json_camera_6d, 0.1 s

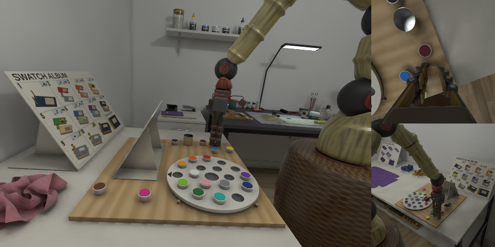R 126 66 726, -8 96 28, 32 -25 92, 27. Base. Camera 299, 8 -96 -28
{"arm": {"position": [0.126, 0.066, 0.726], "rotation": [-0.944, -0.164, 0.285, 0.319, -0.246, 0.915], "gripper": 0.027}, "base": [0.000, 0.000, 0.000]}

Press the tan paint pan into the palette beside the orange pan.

{"arm": {"position": [0.126, 0.066, 0.726], "rotation": [-0.944, -0.164, 0.285, 0.319, -0.246, 0.915], "gripper": 0.017}, "base": [0.000, 0.000, 0.000]}
